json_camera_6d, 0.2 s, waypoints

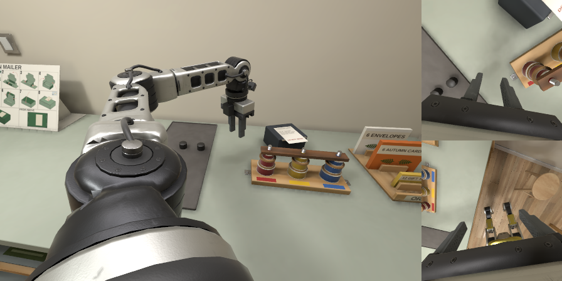R 328 29 84, 0 84 54, 36 50 -78, 110. L 91 -34 668, 8 81 58, 56 45 -70, 39. Base. Head 69 33. Camera 450, 0 -84 -54
{"right": {"position": [0.328, 0.029, 0.084], "rotation": [0.931, -0.196, 0.307, 0.364, 0.503, -0.784], "gripper": 0.110}, "left": {"position": [0.091, -0.034, 0.668], "rotation": [0.825, -0.382, 0.417, 0.560, 0.446, -0.698], "gripper": 0.039}, "base": [0.000, 0.000, 0.000], "head": [1.198, 0.570]}

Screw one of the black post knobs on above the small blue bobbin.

{"right": {"position": [0.328, 0.029, 0.084], "rotation": [0.932, -0.196, 0.306, 0.364, 0.503, -0.784], "gripper": 0.110}, "left": {"position": [0.046, -0.027, 0.695], "rotation": [0.735, -0.419, 0.533, 0.676, 0.399, -0.620], "gripper": 0.039}, "base": [0.000, 0.000, 0.000], "head": [1.197, 0.570]}
